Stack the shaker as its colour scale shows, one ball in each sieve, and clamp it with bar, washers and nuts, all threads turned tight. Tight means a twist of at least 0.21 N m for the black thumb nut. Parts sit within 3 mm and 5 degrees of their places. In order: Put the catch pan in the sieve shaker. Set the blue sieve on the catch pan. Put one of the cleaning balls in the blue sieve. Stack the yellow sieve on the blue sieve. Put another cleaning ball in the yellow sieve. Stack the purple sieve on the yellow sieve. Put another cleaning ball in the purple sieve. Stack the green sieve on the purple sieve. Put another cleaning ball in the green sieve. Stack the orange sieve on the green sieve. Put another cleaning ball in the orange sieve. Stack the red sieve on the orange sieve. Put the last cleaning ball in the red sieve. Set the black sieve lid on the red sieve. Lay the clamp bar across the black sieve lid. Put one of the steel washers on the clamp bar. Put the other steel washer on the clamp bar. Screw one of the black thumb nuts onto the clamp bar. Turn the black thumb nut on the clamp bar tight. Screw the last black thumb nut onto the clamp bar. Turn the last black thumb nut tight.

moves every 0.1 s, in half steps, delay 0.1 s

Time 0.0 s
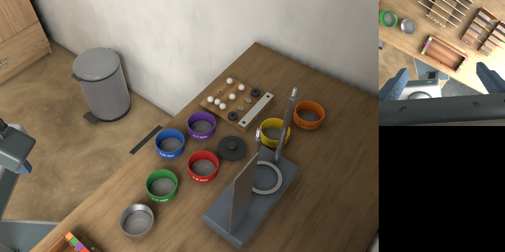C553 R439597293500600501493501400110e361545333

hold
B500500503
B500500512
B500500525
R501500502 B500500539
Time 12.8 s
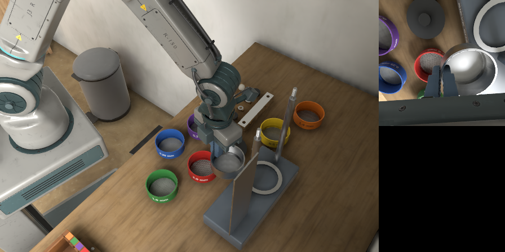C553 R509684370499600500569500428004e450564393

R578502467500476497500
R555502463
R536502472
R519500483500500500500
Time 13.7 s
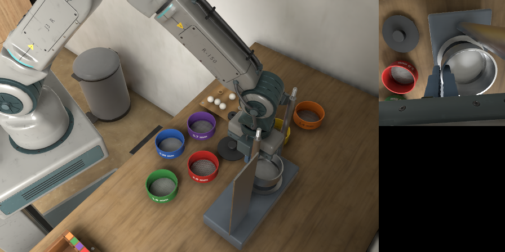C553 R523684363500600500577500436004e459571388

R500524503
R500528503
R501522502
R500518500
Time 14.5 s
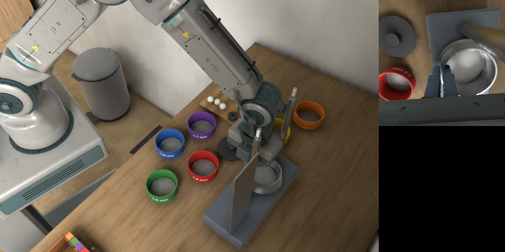C553 R524691364500600500577500436004e462575389

R500500500500500500514
hold
hold
hold
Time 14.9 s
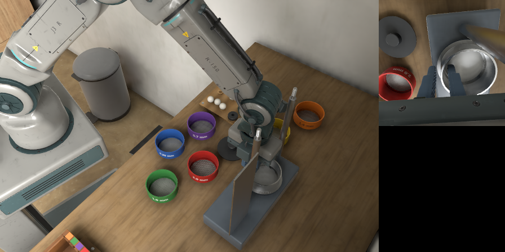C553 R524691364500600500577500436018e462575389

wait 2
R499482498
R497460500
R490444507
R479444519500500500506
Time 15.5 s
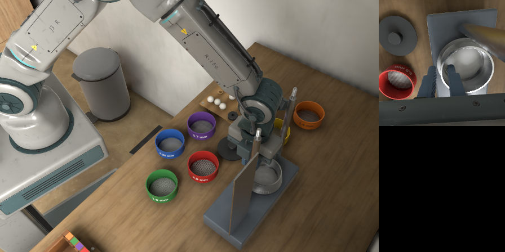C553 R523686364500600500577500436018e459571389

R455462537
R433482554
R416496562
R410502560
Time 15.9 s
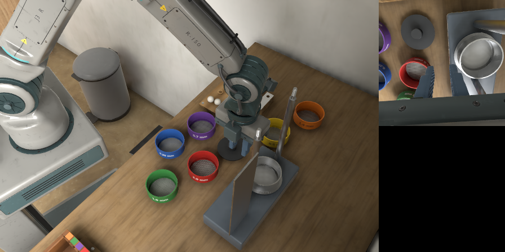C553 R512679372500600500577500436024e448562394

R405508553
R404510549
R403510547
R401510549
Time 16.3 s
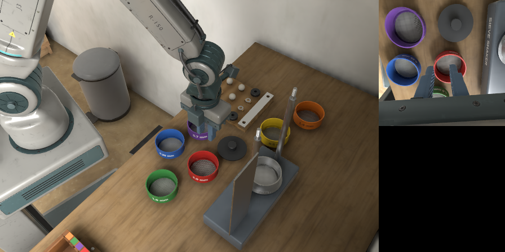C553 R492681383501600500577500436024e435554397

R401512549
R404516546
R419528539
R439538529
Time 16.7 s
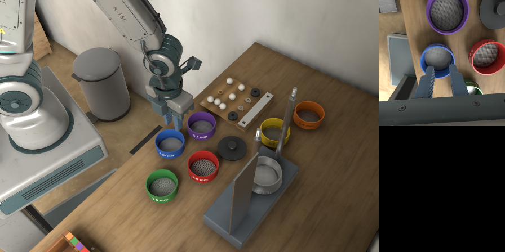C553 R472684393501600500577500436024e426550399

R466540518
R486534508
R497522502
R499514498
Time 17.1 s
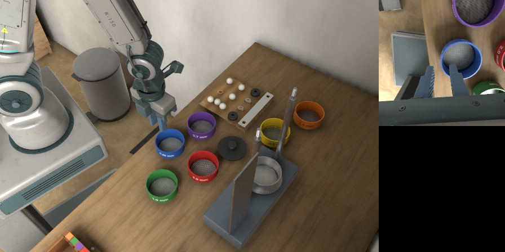C553 R465692396500600500577500436024e430553400

hold
hold
hold
R500516500
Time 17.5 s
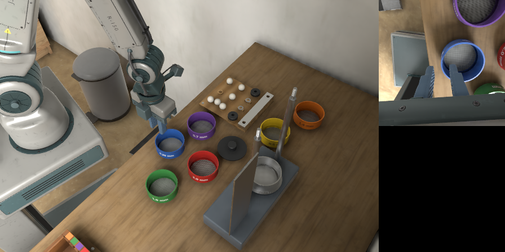C553 R465693396500600500577500436024e431553400

R497534500
R497544500
R499542498
R500534500
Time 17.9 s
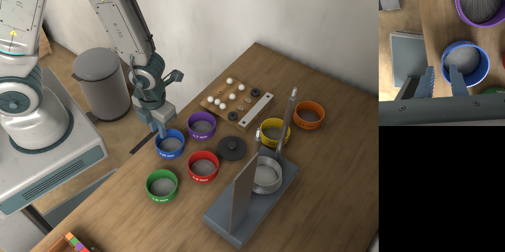C553 R465700396500600500577500436024e440558399

R500524500
hold
hold
R500500500
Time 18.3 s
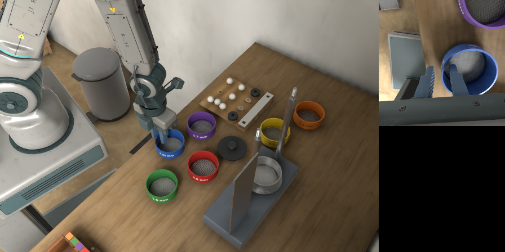C553 R465704396500600500577500436024e444560398

R500500500500500500476
hold
hold
hold
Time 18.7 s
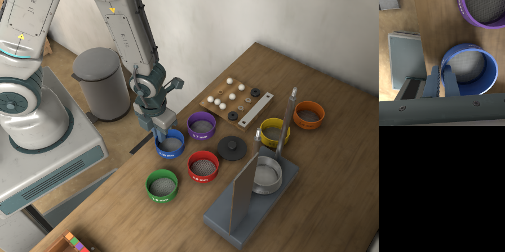C553 R465704396500600500577500436004e444560398

hold
hold
R500478500
R503456498
R517432492e431464515
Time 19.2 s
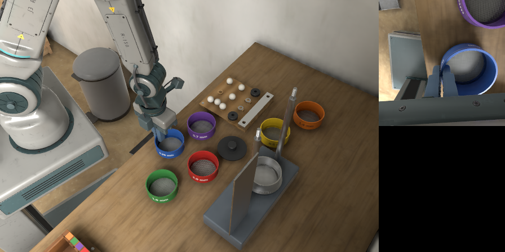C553 R465701396500600500577500436004e439557399

R537424482e433468508
R565434470e466484498
R587452458
R600466453
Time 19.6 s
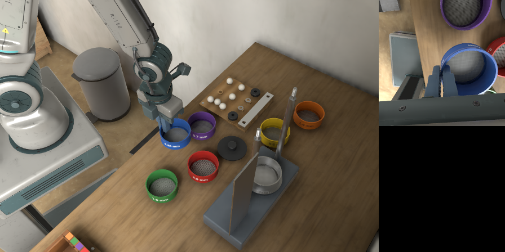C553 R475687391500600500577500436004e431553399

R601468450
R601468450
R601470450
R601474450
